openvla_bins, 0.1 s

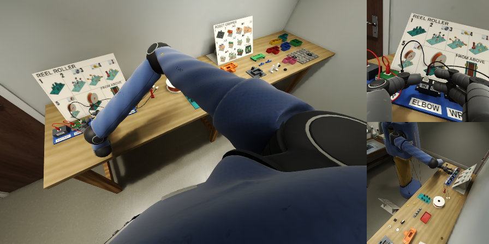R -531 -31 797, -57 -61 55, 80 -57 20, 24, tips 0 -24 158, 15 23 160, -15 22 160. Base. Camera 1559, 0 -57 -82

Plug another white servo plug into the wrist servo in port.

132 133 123 114 125 123 40 128 128 128 128 128 128 128 128 128 128 128 128
